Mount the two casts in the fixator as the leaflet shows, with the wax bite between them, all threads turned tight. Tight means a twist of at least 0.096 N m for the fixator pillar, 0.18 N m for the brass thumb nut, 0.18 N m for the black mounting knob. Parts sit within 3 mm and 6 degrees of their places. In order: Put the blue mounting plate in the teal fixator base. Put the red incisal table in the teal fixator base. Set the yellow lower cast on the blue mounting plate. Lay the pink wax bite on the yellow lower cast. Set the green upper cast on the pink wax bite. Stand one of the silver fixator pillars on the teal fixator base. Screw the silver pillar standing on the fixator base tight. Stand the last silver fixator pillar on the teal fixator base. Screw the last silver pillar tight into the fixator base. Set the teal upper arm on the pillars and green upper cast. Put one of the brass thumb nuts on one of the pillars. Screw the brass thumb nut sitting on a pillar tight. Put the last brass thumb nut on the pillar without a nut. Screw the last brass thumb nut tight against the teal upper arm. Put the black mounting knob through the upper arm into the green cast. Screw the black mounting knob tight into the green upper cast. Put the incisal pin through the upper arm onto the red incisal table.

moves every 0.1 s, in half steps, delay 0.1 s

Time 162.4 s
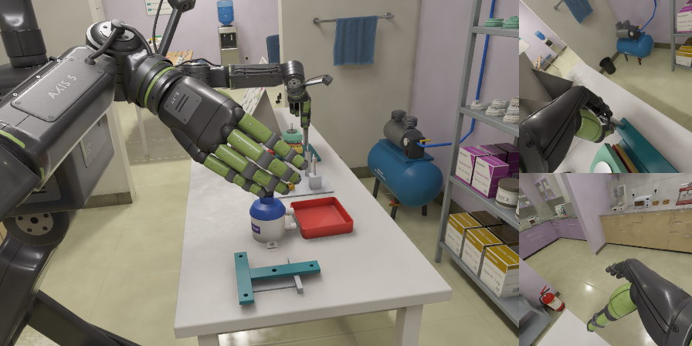C524 R497541361571564529538500408096t515488623i521606624m504606625r487607622l472604602e427538305 L527603575503600503479503402009t517470625i522444626m504448625r491460568l479461561e443551541

hold
Lt497483495i499512496m501503497
Lt498482495i499512496m501504497
Lm501504497
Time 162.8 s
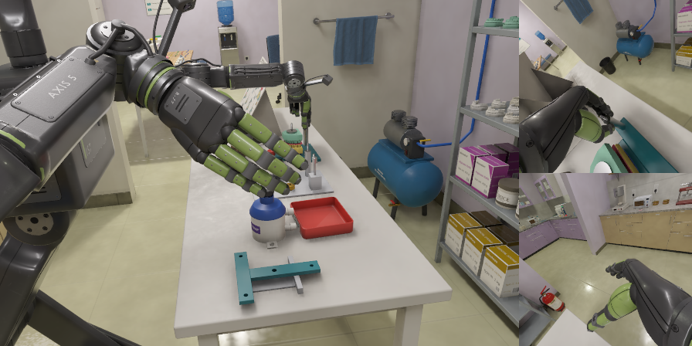C524 R497541361571564529538500408096t515488623i521606624m504606625r487607622l472604602e427538305 L527603575503600503479503402009t514470624i524445626m507446625r491460568l479461561e443551541

Li498512496m501505497
Lt499500500i502500500m501499499
Lt499503500i504498500m499497499
Lt499504500i504496500m497496499
